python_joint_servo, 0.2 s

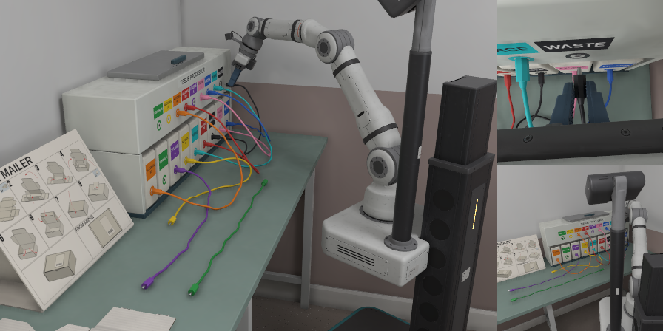R joints 7 34 60 17 66 -42, 766 -29 245, 39 23 -89, 51 -86 0, 14. Torso joints 345. Base. Camera -762 1444 713, 65 -67 -35, -71 -70 0
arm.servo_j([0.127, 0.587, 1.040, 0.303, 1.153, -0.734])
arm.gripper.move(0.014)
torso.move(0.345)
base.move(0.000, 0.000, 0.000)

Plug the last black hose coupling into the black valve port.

arm.servo_j([0.126, 0.591, 1.034, 0.308, 1.148, -0.735])
arm.gripper.move(0.000)
